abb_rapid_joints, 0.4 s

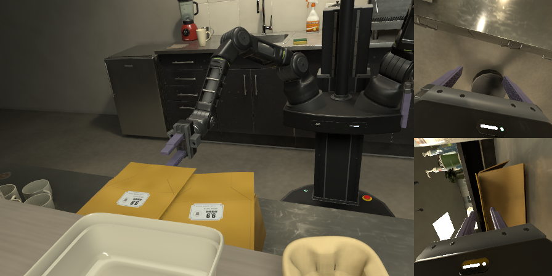R joints 29 42 4 85 -41 -42 97, 791 -422 991, 100 1 -2, -2 -3 -100, 40. L joints -26 25 -28 79 -9 79 2, 548 230 1030, 0 0 -100, 0 -100 0, 110. Torso joints 503. Camera 1474 30 1433, -81 -38 -43, -37 92 -11
T_ROB_R: MoveAbsJ [28.8,42.1,3.8,85.4,-40.7,-42.3,97.0], vmax, fine, tool0;
T_ROB_R: g_MoveTo 40.3;
T_ROB_L: MoveAbsJ [-26.2,24.9,-27.8,78.6,-8.9,79.4,2.2], vmax, fine, tool0;
T_ROB_L: g_MoveTo 110.0;
Set_torso [503.0];

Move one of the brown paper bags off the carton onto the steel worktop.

T_ROB_R: MoveAbsJ [27.3,51.7,5.5,68.9,-42.9,-36.7,102.0], vmax, fine, tool0;
T_ROB_L: MoveAbsJ [-26.2,24.9,-27.8,78.6,-8.9,79.4,2.3], vmax, fine, tool0;
